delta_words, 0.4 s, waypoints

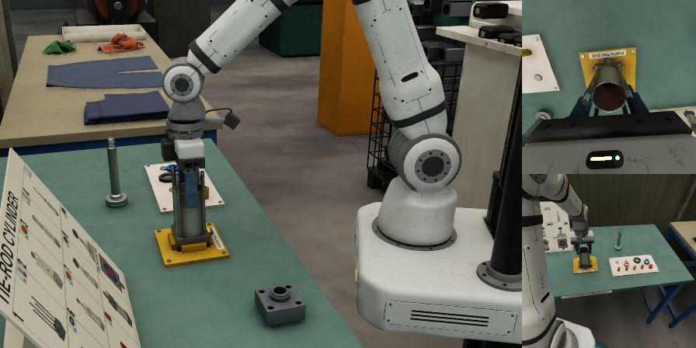R -134 461 993, 0 100 0, 30 0 -95, 55. Base. Camera 573, 0 39 92, 100 -1 0

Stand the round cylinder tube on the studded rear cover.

R right 0 open 15
